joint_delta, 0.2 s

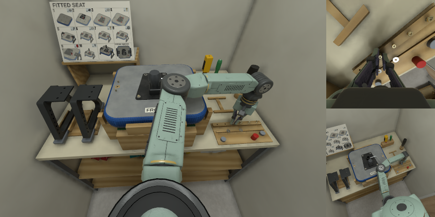R joints 5 94 96 80 85 85 136, 646 -421 761, 0 0 -100, -66 -75 0, 7. Torso joints 598. Base. Head -4 47. Camera 236 -6 1328, 68 -5 -73, -7 -100 0

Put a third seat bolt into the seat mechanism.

R491522485504486517489498 B500500500
